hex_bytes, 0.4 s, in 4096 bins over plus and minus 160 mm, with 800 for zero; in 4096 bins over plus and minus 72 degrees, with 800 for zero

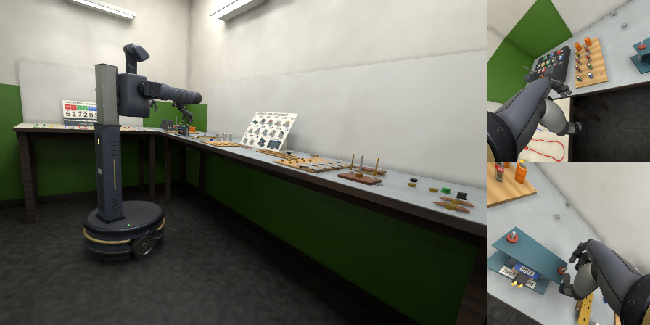R -503 96 2057, 6 100 -4, 70 -2 71, 14, tips 18 26 106, 17 67 108, 6 43 74, -10 40 66, -22 39 59. L -872 -2 2176, 0 100 0, -47 0 -88, 65, tips 15 -7 124, 23 -87 126, 6 -87 126, -10 -41 66, -21 -39 59. Base. Camera 1025, 2 19 98, 100 -8 0

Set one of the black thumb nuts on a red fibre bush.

62B7E53F9800800800DBC800800800800800800800800800800800800800800800800800800800800800525800800800800800800800800800800800800800800800800800800
